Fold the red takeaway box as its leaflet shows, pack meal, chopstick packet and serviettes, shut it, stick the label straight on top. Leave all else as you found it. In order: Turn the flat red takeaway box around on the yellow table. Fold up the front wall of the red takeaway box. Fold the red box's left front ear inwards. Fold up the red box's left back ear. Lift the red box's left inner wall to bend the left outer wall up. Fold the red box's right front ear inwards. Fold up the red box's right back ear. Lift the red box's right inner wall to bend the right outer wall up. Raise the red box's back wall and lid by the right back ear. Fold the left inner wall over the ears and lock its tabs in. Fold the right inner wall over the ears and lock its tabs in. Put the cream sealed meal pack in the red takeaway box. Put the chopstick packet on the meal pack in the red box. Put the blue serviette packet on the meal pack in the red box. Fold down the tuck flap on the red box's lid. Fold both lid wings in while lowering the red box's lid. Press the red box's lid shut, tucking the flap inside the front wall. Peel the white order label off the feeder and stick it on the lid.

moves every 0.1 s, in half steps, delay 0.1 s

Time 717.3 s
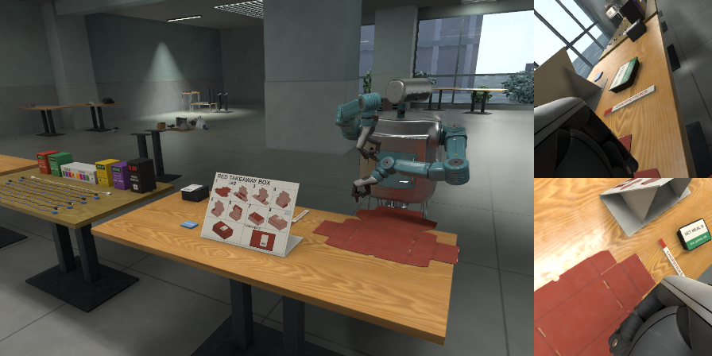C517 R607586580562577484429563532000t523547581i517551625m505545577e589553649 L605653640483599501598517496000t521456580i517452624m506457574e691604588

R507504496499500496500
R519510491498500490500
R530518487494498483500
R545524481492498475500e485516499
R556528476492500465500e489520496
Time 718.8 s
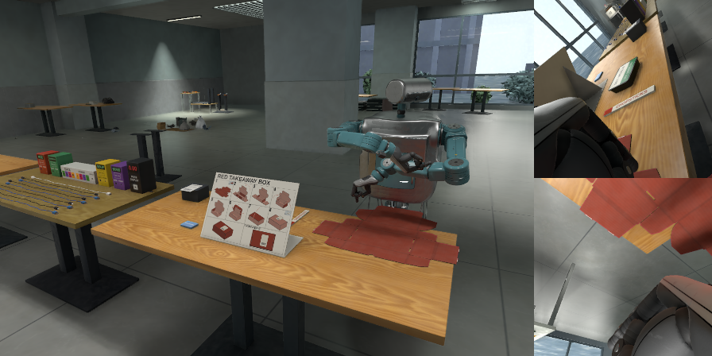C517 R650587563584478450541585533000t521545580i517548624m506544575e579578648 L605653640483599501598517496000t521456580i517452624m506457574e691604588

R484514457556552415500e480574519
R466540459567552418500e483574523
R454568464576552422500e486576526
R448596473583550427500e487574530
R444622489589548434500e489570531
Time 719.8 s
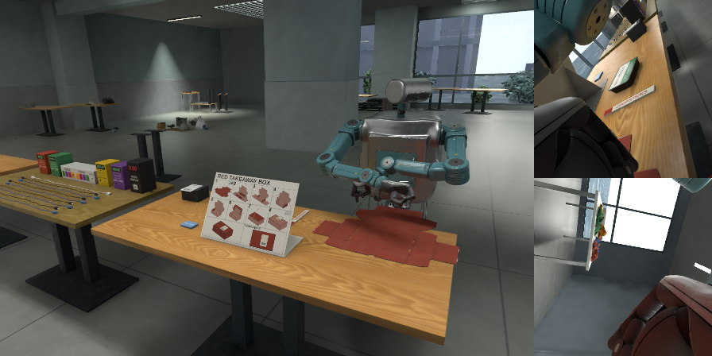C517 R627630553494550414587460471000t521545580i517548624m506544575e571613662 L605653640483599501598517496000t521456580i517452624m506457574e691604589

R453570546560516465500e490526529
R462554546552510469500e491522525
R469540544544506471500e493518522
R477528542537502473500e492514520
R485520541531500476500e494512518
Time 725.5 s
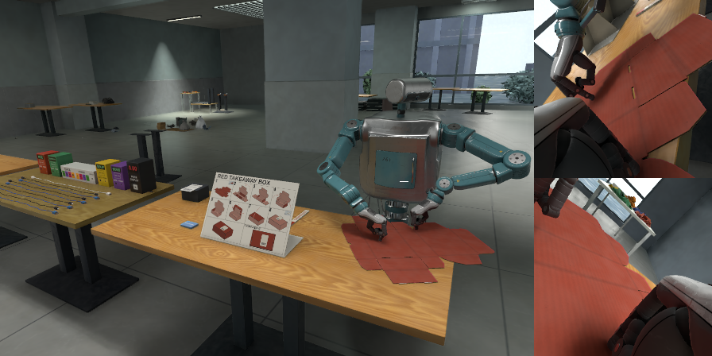C517 R614673578515598485569479431000t521545580i517547624m506544575e574625669 L663673600495600498594506533000t521457581i518457623m506457574e753600591

R504504509i499504501 L525504441500488500500i499496501
R505502511i500499500 L523504441500490500500i499495501
R507504511 L518504438500490500500i499495501
R506504509i500495498 L511504436500488500500i499495501
R504504509i500499499 L506504437500488498500i499494501
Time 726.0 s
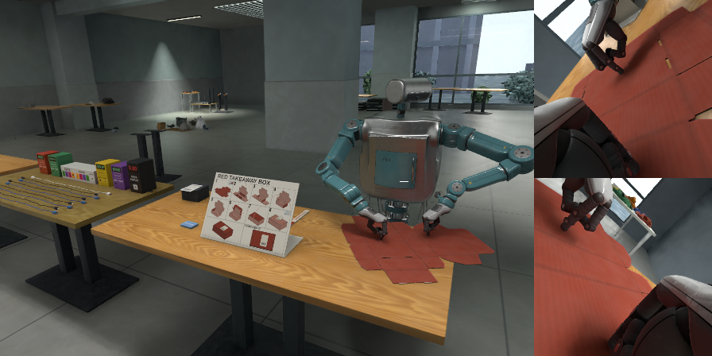C517 R615673580515598485569479431000t521545580i517548624m506544575e573625671 L669673584495600498590506542000t521457581i518456623m506457574e759596593

R502504510i500498499 L501504436500490498500i499494502e487490489
R504502509i501495498 L495504437500490500500i499493502e480492486
R506502509i500498500 L491506438500488500500i499496501e478496487
R504502509i501494498 L486506440500488500500i499495501e472500484
R504502507 L482504441498490499500
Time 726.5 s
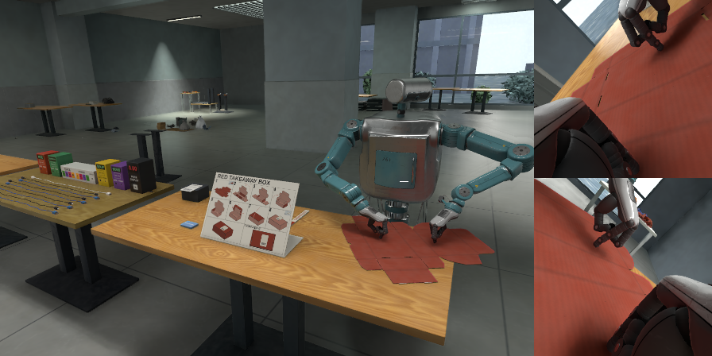C517 R616673582515598485569479431000t521545580i518544623m506544575e572626672 L668673568495600498586505551000t521457580i518456623m506457574e756593591

R503502505i501494497 L475504440498492500500i498491502
R501502504 L472504441498492500500
R499502504 L464504445499492502500i498491503
R499502504i500499500 L458506446497494503500i498493502
R495500505 L451506450497496503500i498493502
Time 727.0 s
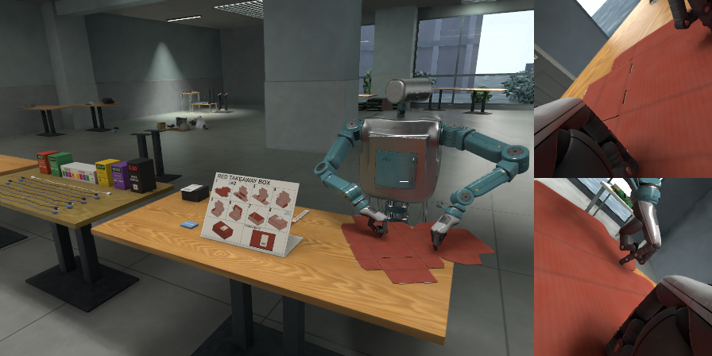C517 R617673584515598485569479431000t521545580i519539620m506544575e571627674 L661673553494600496581507558000t521456580i517454624m506457574e748594586

R493500506i500501500 L442506454497496503500i498492502
R489502505i500499499 L435506460497496503500i498494502e432510483
R487502505i500501500 L432506465497496503500i498494502e429510486
R485500508 L427506468497496505500i498493502e428514490
R485500508 L424506473495496505500i499494501e427518495
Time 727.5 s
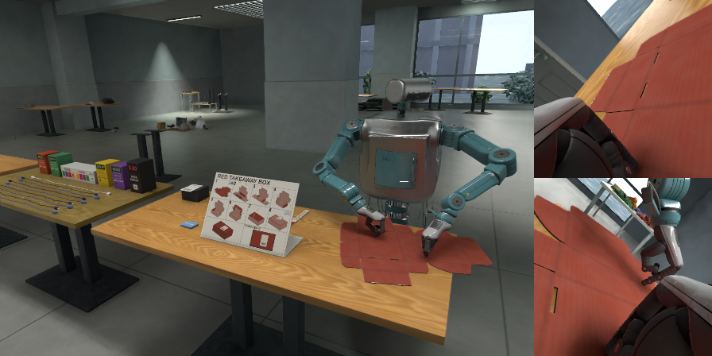C517 R614673585515598485569479431000t521544580i519539621m506544575e570627676 L646673542491599493579511561000t521456580i517452625m506457574e732595582

R487502507 L423506479i499495501e425518497
R487502507 L424506483497498503500i499493501e426518501
R489502507i499504502 L431506488497498505500e435516505
R491502504i499505503 L442506491497498503500i498492502
R493502504i499506503 L452506495499498502500
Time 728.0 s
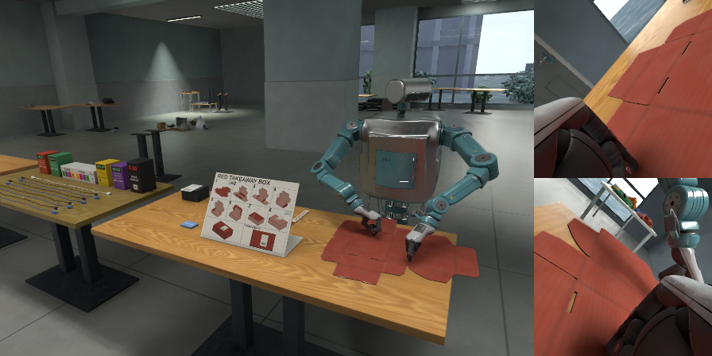C517 R611673587515598485569479431000t521544580i518541622m506544575e567627678 L628673536488599490576516563000t521456580i517452624m506457574e715599582

R495502503i499505502 L458506498499498502500
R496502501 L472504496
R498502500i499503501 L486502495
R498496500i499504501 L502496489
R498486500 L509484486i499495501
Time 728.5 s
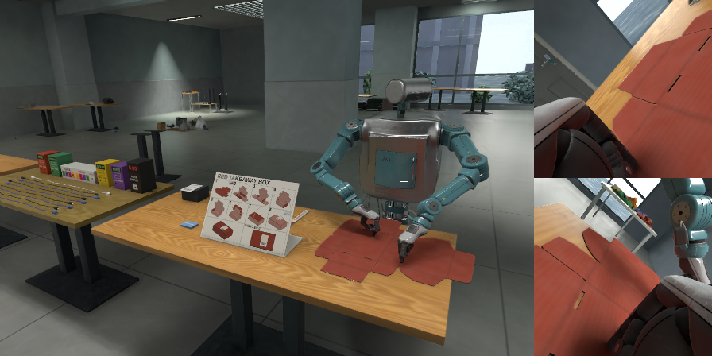C517 R610673588515598485569479431000t521544580i517547624m506544575e567627679 L622673534487599489575517563000t521456580i517450625m506457574e706600583

R500466498i500501500 L510464483i499500500
R500454500 L509452487i500503499
R500458500i500499500 L508456492
R500470500 L505468495i500502499
R500484500 L501482496
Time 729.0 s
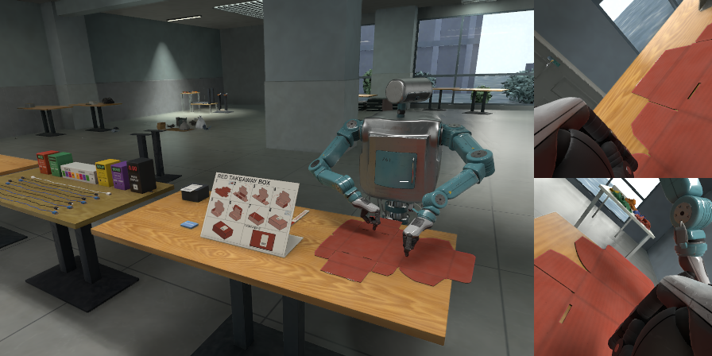C517 R610664588515598485569479431000t521544580i517549625m506544575e564624679 L624664531487599489575517563000t521456580i517452625m506457574e710595581

hold
Li500502500
hold
Li500501500 B500499501
Li500499500 B503498509
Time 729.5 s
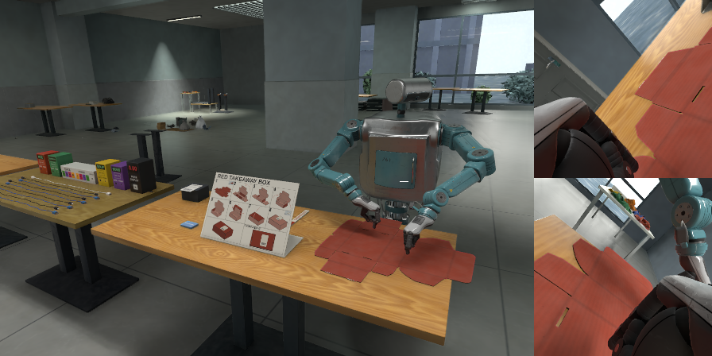C517 R609663588515598485569479431000t521544580i517548625m506544575e564623678 L625662530487599489575517563000t521456580i517453624m506457574e710594581

B507497524
B512495541
B516494554
Li500498501 B519493562
B520492565
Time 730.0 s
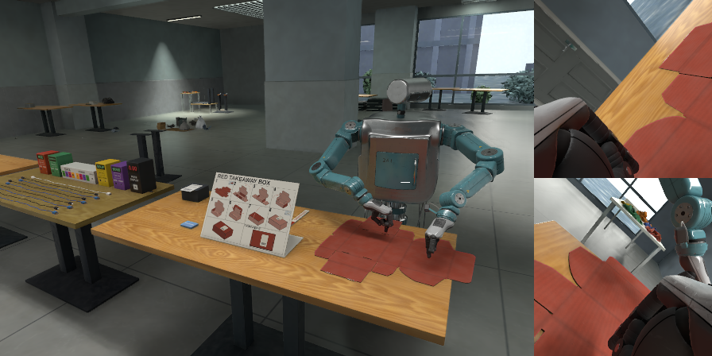C517 R621663576517598487578479441000t521544580i517548625m506544575e563623663 L644662521489599487566517573000t521456580i518455624m506457574e720594582

B520492564
B518493558
B514494548
L500500502 B510496533
B505498516
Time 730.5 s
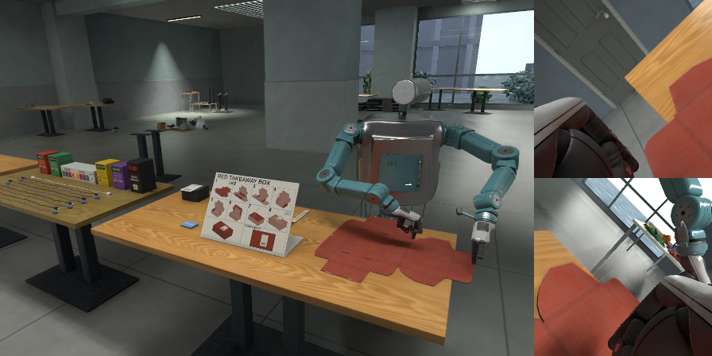C517 R642663560519598492589479459000t521544580i517548625m506544575e568623631 L676662511491599485549517586000t521456580i518453624m506457574e738594588

hold
hold
hold
hold
L492500520502506500500
